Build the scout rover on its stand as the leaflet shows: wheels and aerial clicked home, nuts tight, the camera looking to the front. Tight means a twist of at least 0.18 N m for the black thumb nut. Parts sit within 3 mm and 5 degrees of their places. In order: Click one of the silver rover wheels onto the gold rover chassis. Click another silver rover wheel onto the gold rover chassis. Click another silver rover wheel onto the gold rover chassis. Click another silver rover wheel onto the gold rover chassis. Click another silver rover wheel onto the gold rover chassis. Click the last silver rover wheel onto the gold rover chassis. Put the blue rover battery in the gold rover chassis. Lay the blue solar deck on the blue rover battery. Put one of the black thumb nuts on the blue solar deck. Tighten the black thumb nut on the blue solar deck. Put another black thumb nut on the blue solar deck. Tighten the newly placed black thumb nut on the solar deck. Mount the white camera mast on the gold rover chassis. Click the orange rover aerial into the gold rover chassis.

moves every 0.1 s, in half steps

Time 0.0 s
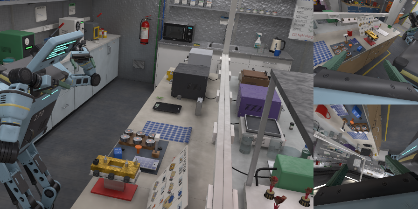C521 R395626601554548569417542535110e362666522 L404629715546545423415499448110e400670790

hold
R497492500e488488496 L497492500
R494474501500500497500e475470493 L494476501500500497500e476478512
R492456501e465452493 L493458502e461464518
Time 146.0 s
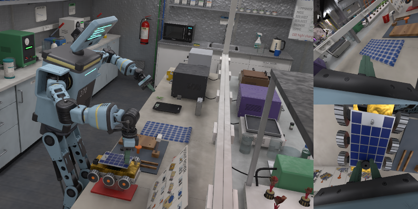C521 R483690560500600501494499600023e410644581 L515683786558532425429564472000e417642861

hold
R506498502498504499500
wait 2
R506498502498500499514
hold
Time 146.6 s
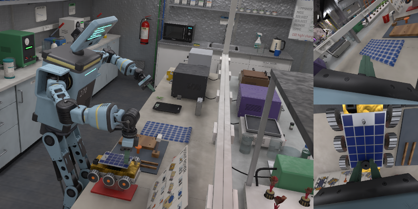C521 R483690560499600501505499600023e410644581 L515683786558532425429564472000e417642861

hold
hold
hold
hold
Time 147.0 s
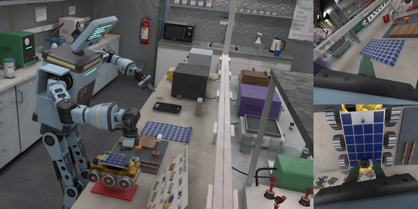C521 R484690560500600500504500600037e410644581 L515683786558532425429564472000e417642861

R498502499500492500500
R498502499500452500500
R500500500503412500500
R500500500504392501500e500492500
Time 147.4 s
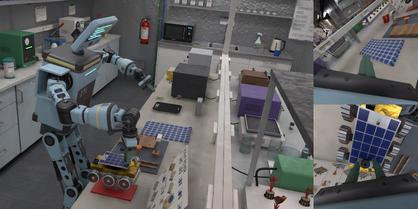C521 R484690560500600500462500592037e410645581 L515683786558532425429564472000e417642861

R500500500503388500500
R500498500503388500500
R500500500503386500500
R502500501503386500500
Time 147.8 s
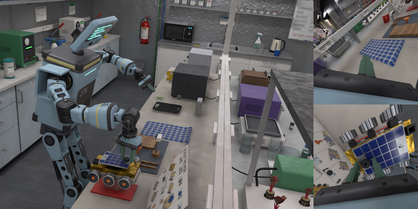C521 R484690560501600500406500534037e410644581 L515683786558532425429564472000e417642861

R500500500502388501500e502494501
R500500500503388502500
R500498500504386501500
R500504500504386501500
